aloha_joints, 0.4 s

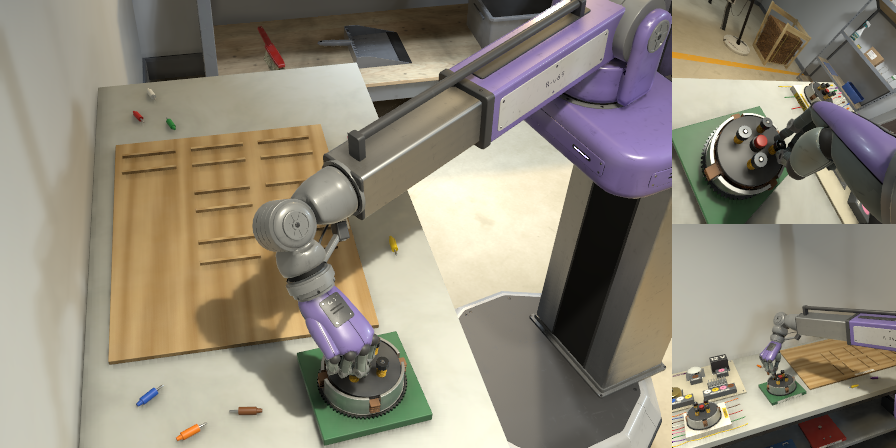R joints -15 85 213 37 -87 -95, 669 286 945, 0 0 -100, -30 95 0, 0, tips 12 42 120, 25 63 123, 5 45 117, -8 29 64, -17 31 57. Torso joints 705. Base. Camera 997 916 1847, -32 -67 -67, -90 43 0
[-0.268, 1.486, 0.213, 0.649, -1.526, -1.655, 0.00, 0.012, 0.042, 0.120, 0.025, 0.063, 0.123, 0.005, 0.045, 0.117, -0.008, 0.029, 0.064, -0.017, 0.031, 0.057, 0.705, 0.000, 0.000, 0.000]

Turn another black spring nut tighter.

[-0.269, 1.485, 0.212, 0.649, -1.521, -1.650, 0.00, 0.012, 0.041, 0.120, 0.025, 0.063, 0.123, 0.005, 0.046, 0.117, -0.008, 0.028, 0.064, -0.016, 0.031, 0.058, 0.705, 0.000, 0.000, 0.000]
